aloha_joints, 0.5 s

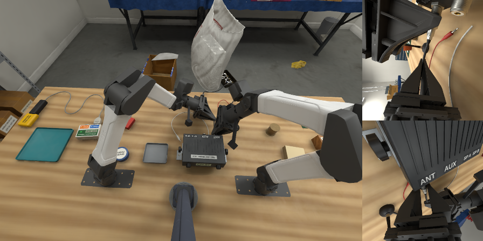R joints 23 -11 134 37 66 29, 250 -125 56, 12 48 -87, 1 87 49, 17. L joints 38 39 107 -24 32 67, 329 -124 54, -17 -94 -29, -3 29 -96, 4. Camera -88 4 634, 57 3 -82, 5 -100 0
[0.670, 0.685, 1.871, -0.424, 0.567, 1.165, 0.06, 0.397, -0.185, 2.346, 0.654, 1.157, 0.503, 0.23]

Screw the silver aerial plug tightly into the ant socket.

[0.670, 0.685, 1.871, -0.424, 0.567, 1.165, 0.02, 0.795, 0.115, 1.957, 1.086, 1.821, 0.785, 0.17]
